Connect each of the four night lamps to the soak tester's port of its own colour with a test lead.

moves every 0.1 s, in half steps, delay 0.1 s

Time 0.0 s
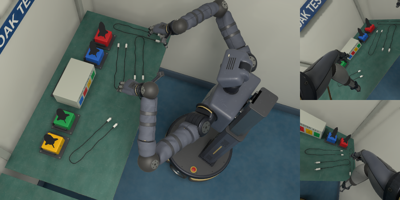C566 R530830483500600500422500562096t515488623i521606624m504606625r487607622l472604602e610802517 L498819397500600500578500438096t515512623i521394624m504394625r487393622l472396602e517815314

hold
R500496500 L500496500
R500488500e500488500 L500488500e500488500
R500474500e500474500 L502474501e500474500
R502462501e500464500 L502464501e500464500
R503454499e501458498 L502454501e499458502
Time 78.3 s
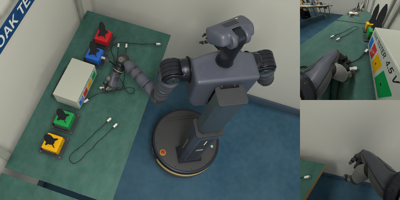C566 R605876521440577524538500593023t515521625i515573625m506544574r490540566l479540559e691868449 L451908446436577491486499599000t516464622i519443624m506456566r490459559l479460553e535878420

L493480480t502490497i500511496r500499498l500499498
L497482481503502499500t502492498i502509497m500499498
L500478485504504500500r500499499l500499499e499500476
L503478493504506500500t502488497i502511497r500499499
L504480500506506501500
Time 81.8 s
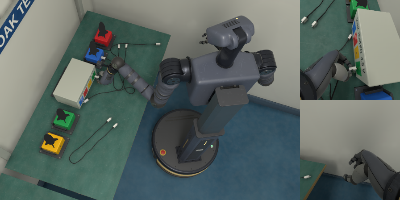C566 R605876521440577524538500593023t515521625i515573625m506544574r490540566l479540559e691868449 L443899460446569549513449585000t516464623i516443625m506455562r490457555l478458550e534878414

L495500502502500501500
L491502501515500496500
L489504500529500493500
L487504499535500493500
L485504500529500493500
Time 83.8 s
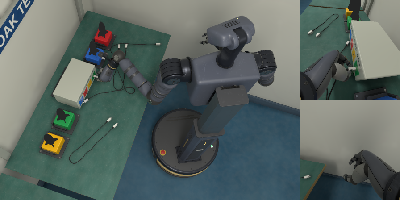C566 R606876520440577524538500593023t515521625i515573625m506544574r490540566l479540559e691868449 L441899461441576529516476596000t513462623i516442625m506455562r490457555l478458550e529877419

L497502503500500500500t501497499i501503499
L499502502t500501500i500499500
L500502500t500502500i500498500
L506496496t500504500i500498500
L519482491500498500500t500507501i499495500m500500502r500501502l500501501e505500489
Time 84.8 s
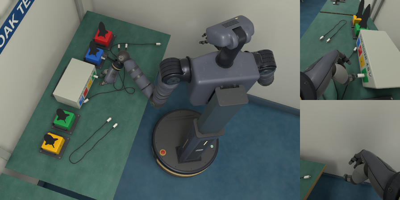C566 R605876521440577524538500593023t515521625i515573625m506544574r490540566l479540559e691868449 L449892451439576520507479598022t515479624i515427625m506457568r490459561l478460555e533878415

L470526418482476501500m500499505r500500504l500500502e482498475
L458534425482478501500m500500502l500500502e477496483
L462540440485484500500m500500501l501500501
L473542456487488501500
L484536471488492502500l501501501
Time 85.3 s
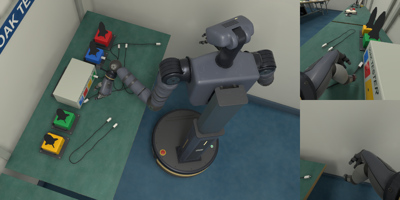C566 R605876521440577524538500593023t515521625i515573625m506544574r490540566l479540559e691868449 L441900432436577498488494599023t515480625i515427625m507457574r490460566l478460559e530877409

L492524483491496501500
L497512492
hold
hold
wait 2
L480498496501504498500t500494500i500505500
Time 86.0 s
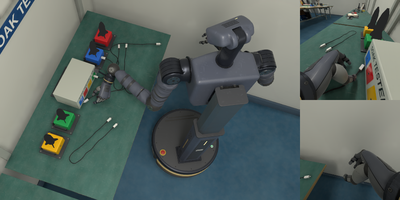C566 R605876521440577524538500593023t515521625i515573625m506544574r490540566l479540559e691868449 L439905427436576490485500599023t515480625i515427625m507457574r490460566l479461560e529877409

L463500491501506498500
L455502489500506500500t500498500i500502500
L460506492500506500500t501492498i501508498l500500499e471492492
L474514495t500499500i500501500
L489522500t501493499i501507499m500500499r500500499
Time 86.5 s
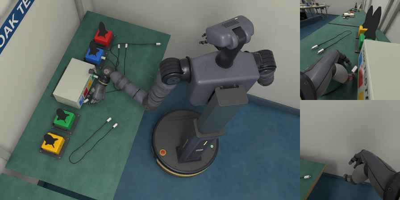C566 R605876521440577524538500593023t515521625i515573625m506544574r490540566l479540559e691868449 L430906425437577493489500599015t515474624i515432625m507457574r490460566l479461560e523876408

L498516504t500489497i501510497m500500497r500500497l500500498
Lt499503500i500498500m500499501r500500501l500500501
Lt498507501l500500501
Lt497510502i499492502
Lt497509502i498493502
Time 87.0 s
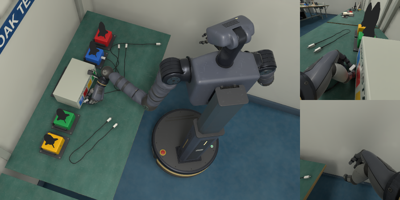C566 R605876521440577524538500593023t515521625i515573625m506544574r490540566l479540559e691868449 L429909425436577493489500599008t517469623i516436624m507456574r490460566l479461559e522876409

hold
L500506500t497508501
Lt497507501i499495501
Lt498499501i499501501
L498506499t499497500i500504500
L498504499t499495500i500505500
L499504497t500494500i501507500
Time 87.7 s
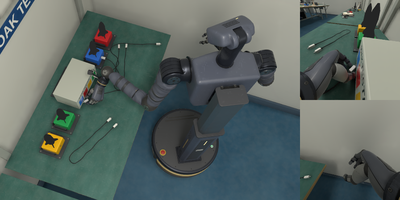C566 R606876521440577524538500593023t515521625i515573625m506544574r490540566l479540559e691868449 L429908425436577493489500599012t516472625i515434626m507456574r490460566l479461560e522876408

L502502496i500506500
L515496491502502501500t499493500i500506500
L526490489504506500500t499497499i500503499
L524482484507514499500t501488496i502512496m500501498r500500498l500500499
L518480477511520500500t502482493i503519492m500500497r500500497l501500497
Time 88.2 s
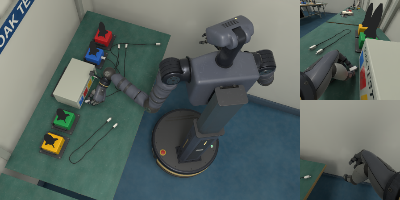C566 R605876521440577524538500593023t515521625i515573625m506544574r490540566l479540559e691868449 L431907424436577496492498600003t515467625i516441626m507456574r490460566l479461560e525876406

L512478472515526500500t502486495i503514495
L509478469519530497500t502486495i503515494m500500497r500500497l501499497e532486425
L506478470520530498500m500500497r500500497l501500497e528482425
L502480475518528499500t502487496m500500497
L497484486513522499500m500500497r500500497l500500498
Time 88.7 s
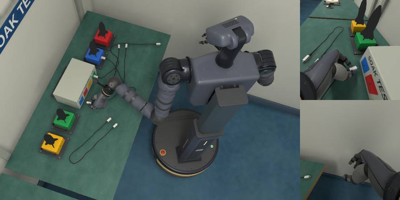C566 R605876521440577524538500593023t515521625i515573625m506544574r490540566l479540559e691868449 L435901417440576526519481596000t515465624i517443625m507456570r491460561l480461555e535874388

L492490494509514499500
L492494499504506500500m500500497r499500497l500500498
hold
Lt503486495i501514495m500500497r500499498l500499498
hold
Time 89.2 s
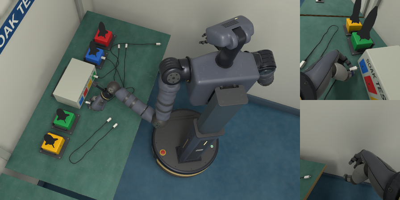C566 R605876521440577524538500593023t515521625i515573625m506544574r490540566l479540559e691868449 L434899416444574536527476593000t515465624i517443625m507456566r490460558l479461553e536871381

hold
L499502502499502497500m500499498r499499499l500499499
L490502504498506490500
L481500505496508485500
L479498504498506490500r500498499l500499500
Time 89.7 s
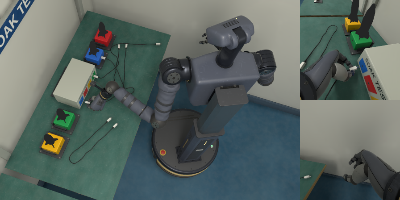C566 R605876521440577524538500593023t515521625i515573625m506544574r490540566l479540559e691868449 L433899416448577536528476593001t516465624i516443625m507455563r490458556l478459551e534871381

L486500503500502496500
L490500502503500497500
L491500501508500497500
L489502500518500494500e493496495
L489502500525500491500
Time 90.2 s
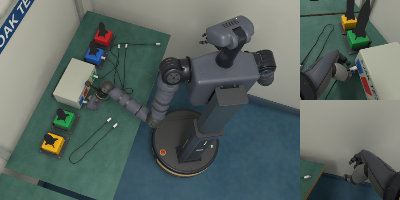C566 R605876521440577524538500593023t515521625i515573625m506544574r490540566l479540559e691868449 L429899417453578540529470591001t516465624i516443625m507455563r490457556l478458551e528870382

L490502498530500491500
L489502500529500493500t504483495i503518493
L491502501518500494500t505480493i504521491
Lt506477491i505524489
Lt506474489i505526487
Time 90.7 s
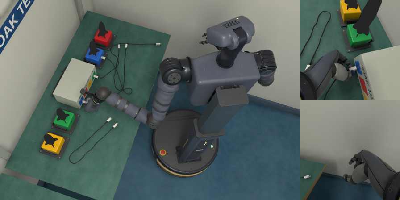C566 R606876520440577524538500593023t515521625i515573625m506544574r490540566l479540559e691868449 L428899417458571556526450583000t515464624i516443625m507455563r490457556l478458551e528870381

Lt507472487i506529485
L494502504502500501500t507470486i506530484
L490502502515500496500
L487504501528500490500
L487504501534500491500
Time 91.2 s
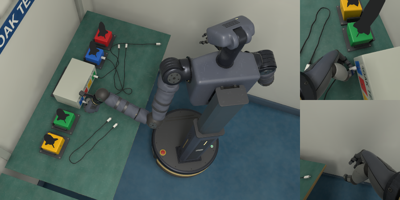C566 R606876521440577524538500593023t515521625i515573625m506544574r490540566l479540559e691868449 L428899417459569560525446580000t515464624i516443625m507455563r490457556l478458551e528870381

L487506501530500491500
L489502506507500499500e491496496
L491498511479500508500
L492496514467500512500t510471486
L491496516466500514500
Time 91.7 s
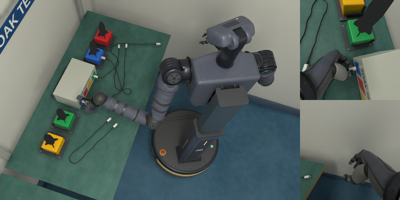C566 R606876520440577524538500593023t515521625i515573625m506544574r490540566l479540559e691868449 L427899417461566564523439576000t513463624i516443625m507455563r490457556l478458551e527869381

L491496516466502514500
L491498516466502514500
L491500516466500514500
L491500516469500513500
L489500515479500508500
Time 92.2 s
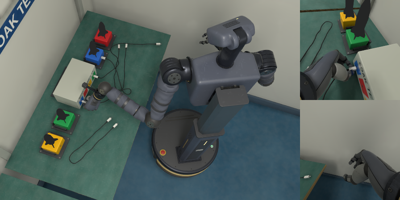C566 R606876520440577524538500593023t515521625i515573625m506544574r490540566l479540559e691868449 L427899418453578541528469591000t514463623i516443625m507455563r490457556l478458551e526870382

Le488498502
hold
hold
hold
L490502504515502496500t509472487
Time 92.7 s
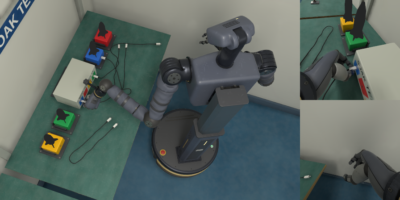C566 R606876520440577524538500593023t515521625i515573625m506544574r490540566l479540559e691868449 L427899418451580536529476593000t515463623i516443625m507455563r490457556l478458551e524870382

L488502502530502491500
L487502499535500489500
L487502499533500490500
L490500504521500496500
Lt511471486
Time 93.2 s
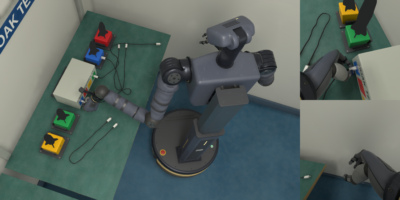C566 R606876520440577524538500593023t515521625i515573625m506544574r490540566l479540559e691868449 L426899417458572555525451583000t514463624i516443625m507455563r490457556l478458551e525870382

hold
hold
L494500504t506485495i502516494
L498500504500500500500t499500500i500501500
L501500503t500501500i500498500
L503498499t500502500i500497500
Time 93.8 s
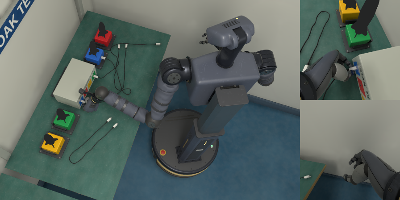C566 R605876521440577524538500593023t515521625i515573625m506544574r490540566l479540559e691868449 L426899417458571556525450583001t514464624i516442626m507455563r490457556l478458551e526870382

L511486489500506500500t501503500i500497500e505492478
L519472480500512500500t501508500i500493500m500500502r500501502l500501501
L529470484500520500500t501513500i499486499m500503504r500504503l501503503
L538478499499530502500i500489499m500500505r500501505l500501504
L544486519498542504500i499494500m500501507r500501503l500501503
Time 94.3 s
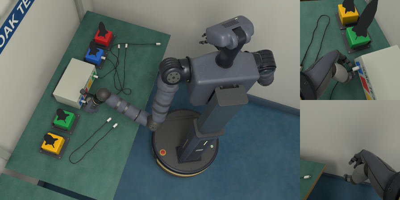C566 R605876521440577524538500593023t515521625i515573625m506544574r490540566l479540559e691868449 L430894415463571559533450580013t514473624i516433626m507456564r490458558l478459552e529867376

L550492535497550503500m499500506r500499505l500499504
L553494540497552503500m499500506l501501504e520474458
L552494542498552504500r500499503l501501504e515472459
L552494542498552504500r500500502e511472463
L552496542498554504500e503472467
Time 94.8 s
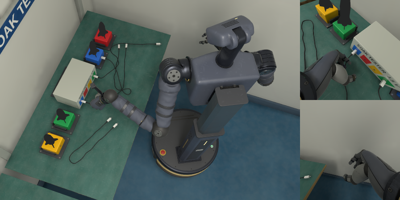C566 R605876521440577524538500593023t515521625i515573625m506544574r490540566l479540559e691868449 L445892424490572568566454559023t515479624i515427626m506457573r490459564l479461558e535861365

L554496547500554504500r500501501e497474471
L555496554500552504500r500501501
L559500566501552507500
L564502579505552509500
L567504587508550508500
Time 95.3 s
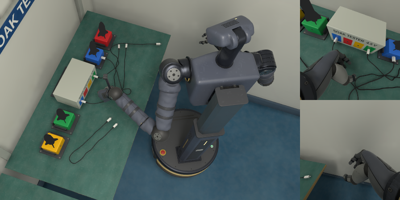C566 R605876521440577524538500593023t515521625i515573625m506544574r490540566l479540559e691868449 L460891436518573566587457523023t515479624i515426626m506456574r490460566l479461559e534856359

L568504590508550508500
L568504590507550509500
L567504592507550509500
L567504592508550508500
L568502590508550508500
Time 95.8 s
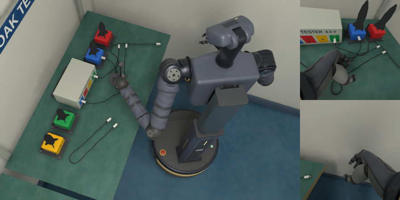C566 R605876521440577524538500593023t515521625i515573625m506544574r490540566l479540559e691868449 L482892463544572553590466471023t515479624i515426626m506456574r490460566l479461559e527858363

L570504591505550509500
L569504593505550509500
L569502593508550508500
L569502593508550508500
L569504593508550508500
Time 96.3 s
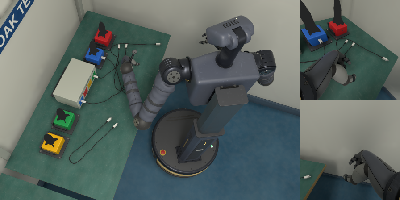C566 R605876521440577524538500593023t515521625i515573625m506544574r490540566l479540559e691868449 L502894488559574532567476430023t515479624i515426626m506456574r490460566l479461559e510862378

L570504591508550508500
L567506587508546506500
L562510583511540505500
L559516575514534504500
L554520567514528502500
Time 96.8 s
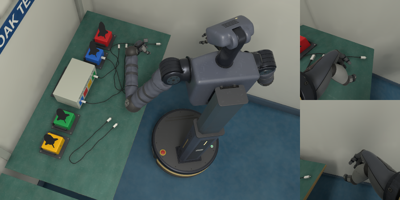C566 R605876521441577524538500593023t515521625i515573625m506544574r490540566l479540559e691868449 L519895510564576510534485407023t515479624i515426626m506456574r490460566l479461559e499865404

L549522562515524500500
L546520556513522499500
L536516544511518500500
L524512530509512499500
L512506514
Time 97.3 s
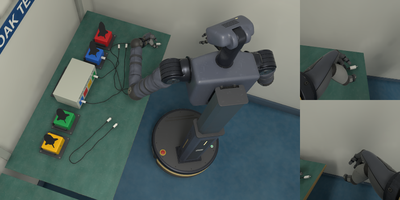C566 R605876521440577524538500593023t515521625i515573625m506544574r490540566l479540559e691868449 L534901528564577503507498400023t515479624i515426626m506456574r490460566l479461559e503868422

L503500503
L500500500500500500500
L500500500
hold
hold
L501510503t500496501i500506500
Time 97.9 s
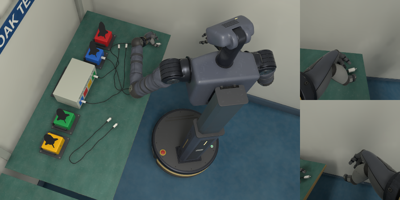C566 R605876521440577524538500593023t515521625i515573625m506544574r490540566l479540559e691868449 L535902530565576503505500400023t515479624i515426626m506456574r490460566l479461559e504868424

L501522507
L501526509t500496500i500506500
L501526507499500502500t500499500i500502500
L500520504t501491498i501509498m500500499r500500499l500500499
L499512502t500497500i500502500m500500501r500500501l501500500
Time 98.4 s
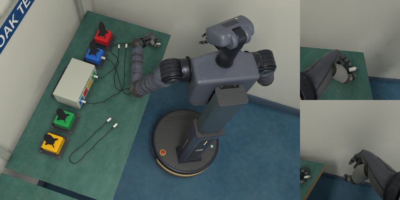C566 R605876521440577524538500593023t515521625i515573625m506544574r490540566l479540559e691868449 L535907531565576503505500400016t515475625i515432626m506456574r490460566l479461559e506869426

Lt500493498i501507498m500500499r500500499
Lt500488497i502512497m500500497r500500497l500499498
Lt500487496i502513496l500500497
Lt499492498i500506498m500500497r500500497
Lt499495499i500504499m500500497r500500497l501499498
